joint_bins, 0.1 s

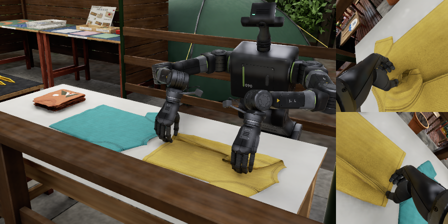R joints 98 31 -76 81 66 -85 48, 639 -149 25, -24 0 -97, 97 0 -24, 30, tips 15 25 124, 21 69 125, 4 69 125, -13 70 122, -27 71 109. L joints 103 26 -82 65 69 -76 40, 698 157 26, -19 0 -98, -98 0 19, 30, tips 15 -24 124, 21 -69 125, 4 -69 125, -13 -70 122, -28 -72 109. Torso joints 131. Base. Camera 1666 494 600, -78 -51 -36, -55 84 1

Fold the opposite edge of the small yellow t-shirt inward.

127 130 128 132 122 132 131 79 128 128 128 128 128 128 128 128 128 128 128 128 128 128 128 128 128 128 128 124 132 129 80 128 128 128 128 128 128 128 128 128 128 128 128 128 128 128 128 128 128 128
